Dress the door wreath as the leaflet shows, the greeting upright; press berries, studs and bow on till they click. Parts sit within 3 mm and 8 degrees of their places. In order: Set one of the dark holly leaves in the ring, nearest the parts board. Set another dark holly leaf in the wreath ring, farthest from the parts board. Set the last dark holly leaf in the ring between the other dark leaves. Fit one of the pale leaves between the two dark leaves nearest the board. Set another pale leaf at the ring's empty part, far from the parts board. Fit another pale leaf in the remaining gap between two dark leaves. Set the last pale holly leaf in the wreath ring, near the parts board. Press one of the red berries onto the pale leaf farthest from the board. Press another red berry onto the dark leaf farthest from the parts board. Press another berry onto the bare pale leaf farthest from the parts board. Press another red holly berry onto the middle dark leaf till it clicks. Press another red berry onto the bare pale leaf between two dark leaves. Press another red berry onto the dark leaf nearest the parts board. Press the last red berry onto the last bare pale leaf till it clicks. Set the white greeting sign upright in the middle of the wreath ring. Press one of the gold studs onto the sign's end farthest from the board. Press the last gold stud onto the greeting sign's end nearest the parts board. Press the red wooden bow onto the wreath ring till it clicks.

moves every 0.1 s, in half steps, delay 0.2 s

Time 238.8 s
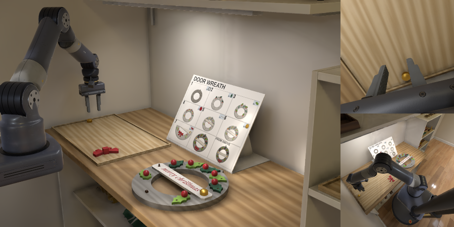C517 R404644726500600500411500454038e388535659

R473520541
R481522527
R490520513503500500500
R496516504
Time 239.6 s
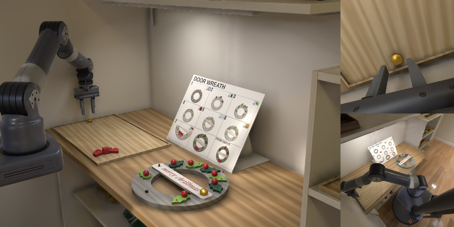C517 R396652739500600500412500452038e384549669

R500498497
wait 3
R501498496
hold
R501498496
hold
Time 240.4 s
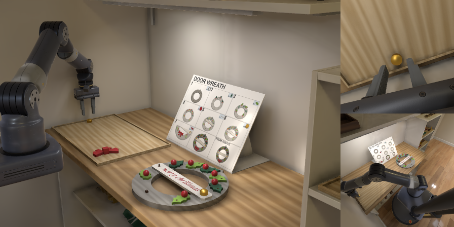C517 R396652739500600500412500452038e384549669

hold
hold
R499514499
R500532500
R501538499
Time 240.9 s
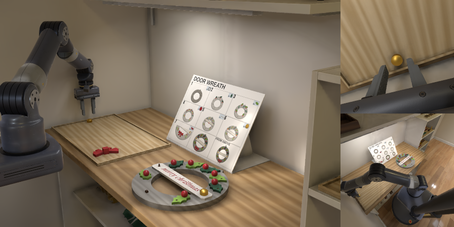C517 R396652739500600500412500452038e384548669

R501534499
R501524499
R500514497
hold
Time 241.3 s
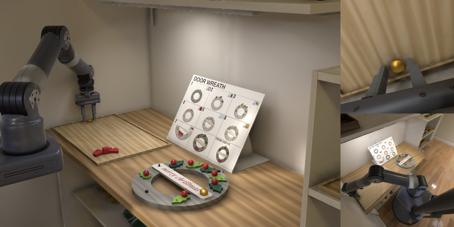C517 R396660739500600500412500452038e384553671

hold
R499498499500500500484
hold
hold
hold
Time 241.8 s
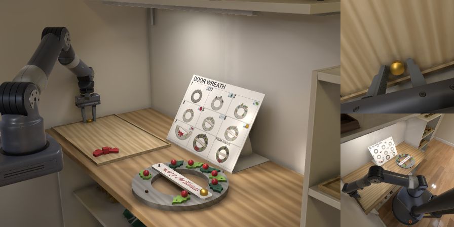C517 R396662739500600500412500452038e384554672

hold
hold
hold
hold
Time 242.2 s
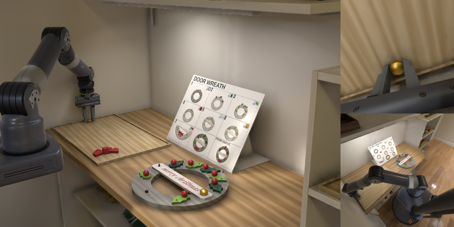C517 R396662739500600500412500452025e384554672

R500480497500500500496
R501458496
R510436485500502500500
R521428465500504500500
R539438434500506500500
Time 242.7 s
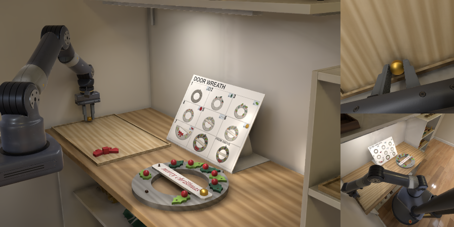C517 R396657739500600500412500452025e384552671

R554454407500506500500
R566474393500508500500
R569490390500510500500
R569498387500510500500
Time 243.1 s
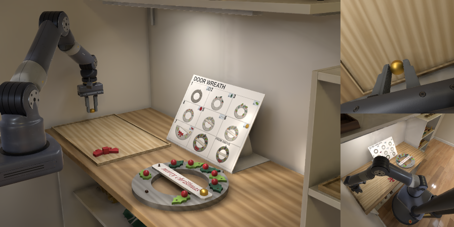C517 R404645726500600500411500455025e388537660

R567498389497510500500
R569498387497510500500
R567498389500510500500
R569498387500510500500
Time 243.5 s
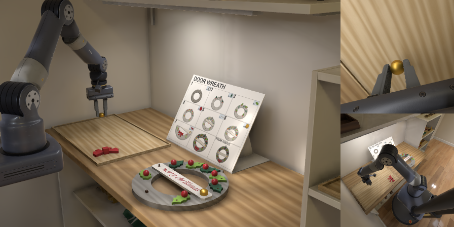C517 R421644699500600500407500463025e398524645

R569498387499512499500
R569498387499512499500
R569498387499512499500
R567498389499512499500
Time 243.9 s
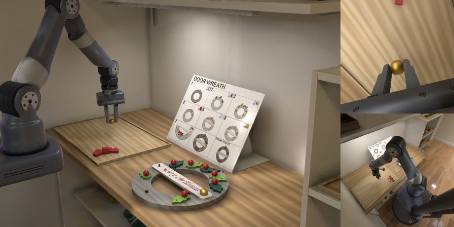C517 R436644675500600500404500471025e405519632

R569498390500512500500
R569500387500510500500
R567500389499510499500
R569498390499510499500
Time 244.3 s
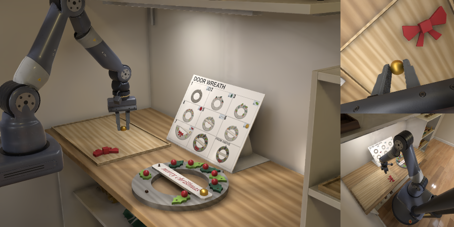C517 R451644651499600501402500480025e413517620

R570498389499510499500
R571500387499510499500
R569500390499508499500
R563504399500506500500
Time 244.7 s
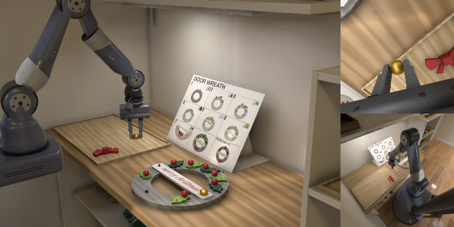C517 R463644630500600501401500486025e419517610

R557506410499506501500
R549508424497504500500
R539512437499504499490
R529516452
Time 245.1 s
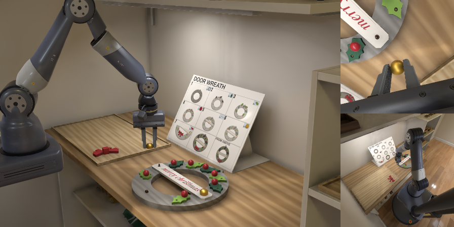C517 R478645605499600501400499492025e428521597

R521516468
R511516480
R504514490
R500510497
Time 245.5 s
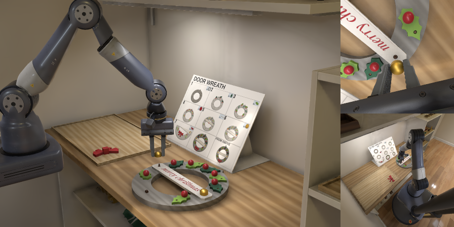C517 R484648597500600500400500493025e432524593

R500506500
hold
R497500500
hold
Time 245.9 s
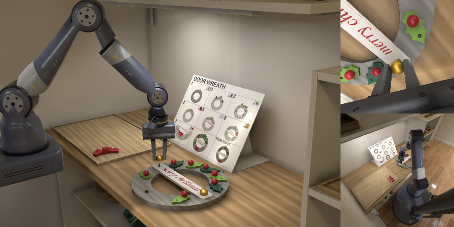C517 R485651595500600500400500493025e434526593

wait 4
R499500501
hold
hold
hold
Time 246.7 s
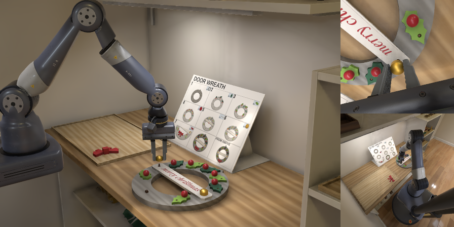C517 R485651596500600500400500493025e434526593

R497502500
R497506500
R497508500
R497508500
R499510501
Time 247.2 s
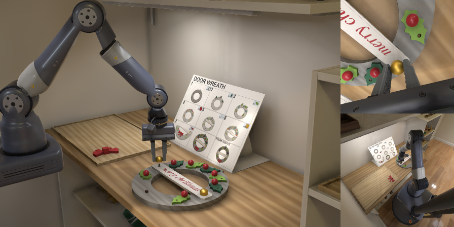C517 R484652596500600500400500493025e434526593

R499510501
R499510499
R499508499
R499506499
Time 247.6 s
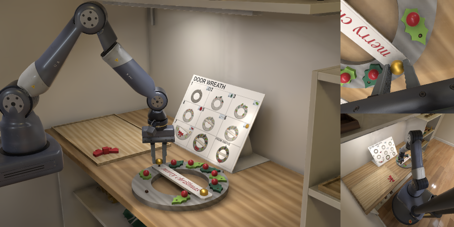C517 R484654596500600500400500493025e436528593

hold
hold
hold
R500504500
R500512500
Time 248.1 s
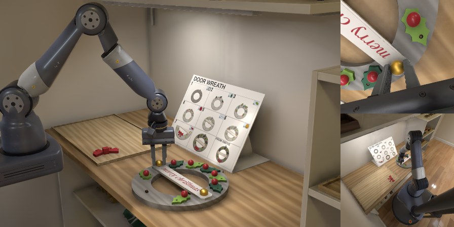C517 R484655596500600500400500493025e436529593

R497514500
R497514500
hold
hold
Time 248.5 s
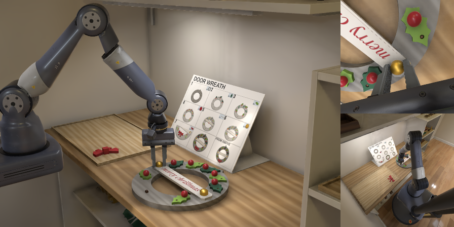C517 R484657596500600500400500493025e437530593

R499502499
R499498499
R499496499
hold
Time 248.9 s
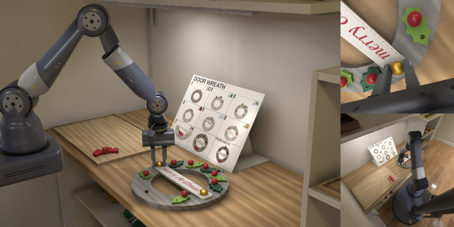C517 R484657596500600500400500493025e437530593

hold
R499496499500500500510
hold
hold
hold
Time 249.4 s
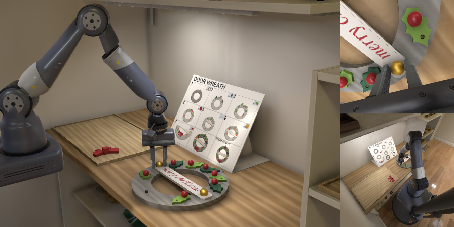C517 R484657596500600500400500493033e437530593

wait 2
R499480501
R496460504500502500500
R479448515500510500500
R459448532500524500500
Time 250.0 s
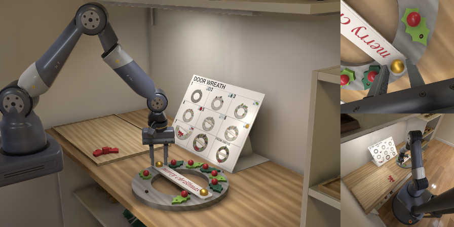C517 R484652596500600500400500494035e434527593

R433460555500542500500
R412478573500556500500
R403490579500566500500
R401496581500574500500
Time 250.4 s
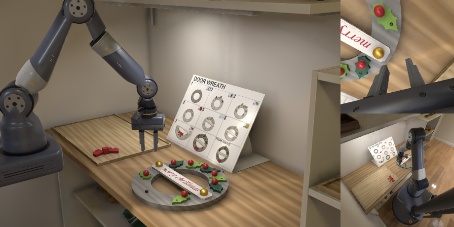C517 R471644607500600500403500523035e423518599

R401500581500576500500
R402502580501574501500
R408504574501566501500
R418508567501556501500
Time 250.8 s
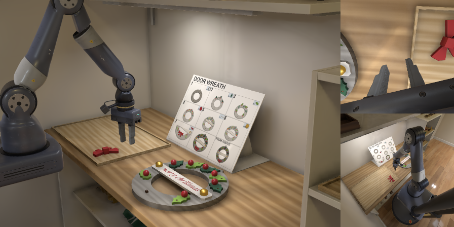C517 R449644625500600500429501571035e412513608

R432514556501542501500
R443520545501530501500
R460522534500520500500
R476522521500512500500
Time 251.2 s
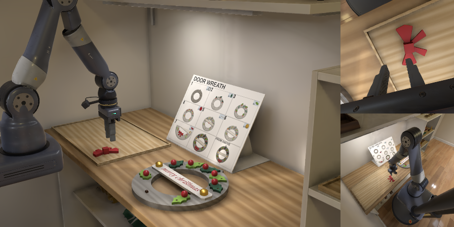C517 R435647636500600500454500589035e407512615

R486522511503506500500
R493518504
R497510500
R499506499
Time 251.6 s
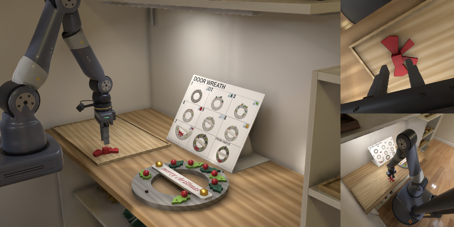C517 R430652641500600500462500593035e408515622

R500504497
hold
hold
hold
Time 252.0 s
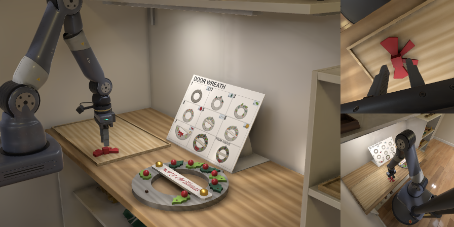C517 R430653641500600500462500592035e409516622

R500512500
R499524499
R499530499
R499526499
R499520499
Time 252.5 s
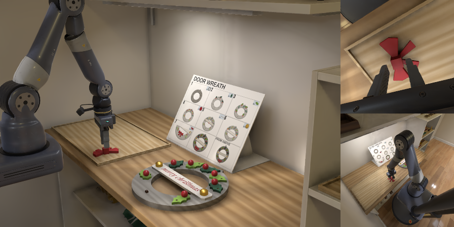C517 R430656641500600500462500592035e412518625

R500510497
R501504499
hold
hold
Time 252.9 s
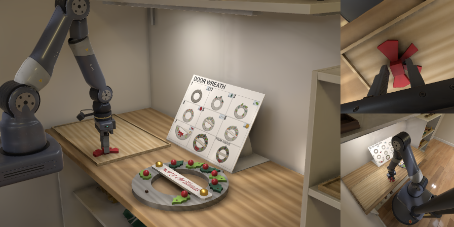C517 R430660641500600500462500592035e414521627

R499500499500500500484
hold
hold
hold
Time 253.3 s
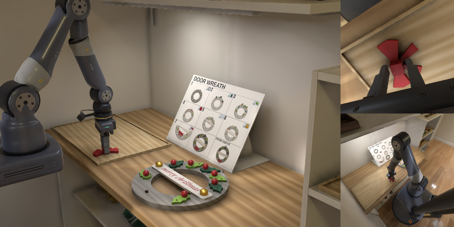C517 R430660641500600500462500592027e414521627

R499498499500500500495
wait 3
R501500499
R501496499
R500480497
R501460496500496500500
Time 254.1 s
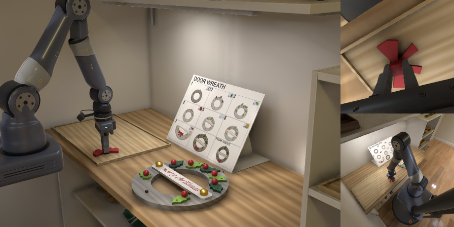C517 R430660641500600500462500592021e414521627

R509442480500486500500
R520434458500474500500
R539444425500458500500
R553464400499446501500
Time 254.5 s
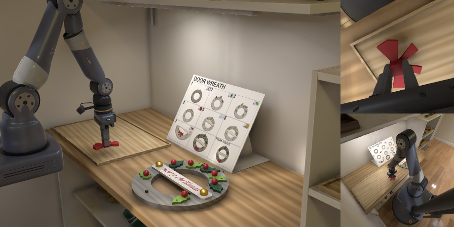C517 R432649636500600501452500588021e407513617

R560482384499436501500
R560494379499430499500
R560500379499424499500
R560502379499420499500
